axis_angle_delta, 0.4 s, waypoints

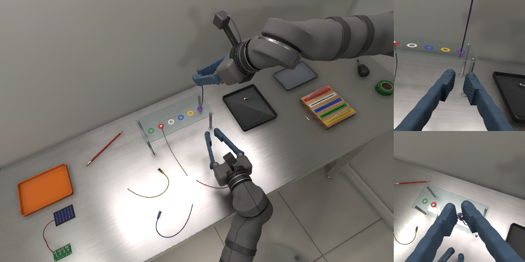R 631 85 290, 58 40 -70, 57 -82 0, 8. L 559 85 97, 99 -2 -17, -2 -100 0, 14. Camera 201 249 783, 49 -16 -86, -39 -92 -6

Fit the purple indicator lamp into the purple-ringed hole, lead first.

right position: 3.3 -0.2 -11.2; rotation: -0.07 1.00 0.04 0.5; gripper: 0.0
